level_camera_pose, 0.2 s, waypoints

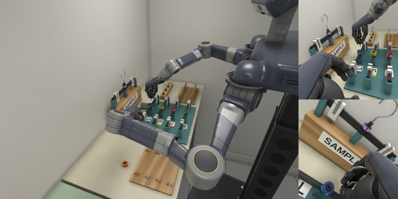R -7 554 945, -7 100 2, -93 -7 35, 5, tips 15 35 125, 21 55 127, 3 55 125, -13 49 122, -28 51 109. L -52 506 639, 43 83 34, 29 23 -93, 38, tips 15 -20 124, 24 -73 125, 6 -73 126, -10 -40 66, -22 -39 59. Base. Camera 698, -2 52 85, 100 3 0
R498639486493600502407493535005t500500500i500500500m500500500r500500500l500500500 L487626410543583534529523407038t500500500i500500500m500500500r500500500l500500500 B500500500

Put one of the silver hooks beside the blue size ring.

R497639484491600501407491535000t502508498i499493498m500498499 Lt499500500i500499500l501500500
